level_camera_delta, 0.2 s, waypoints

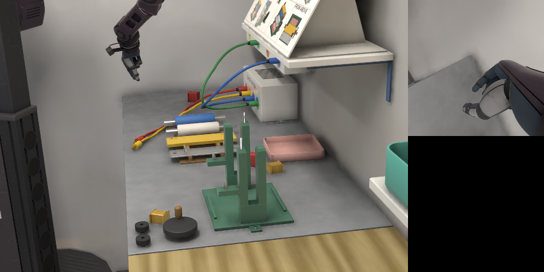R -258 518 2074, 30 95 1, -38 11 92, 13, tips 13 21 105, 13 57 105, 5 36 62, -8 34 55, -18 33 50. Base. Camera 1447, -2 34 94, 100 5 0

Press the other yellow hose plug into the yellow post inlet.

R507504478488517506499t500500500i500500500m500500499r500500500l500500500 B500500500
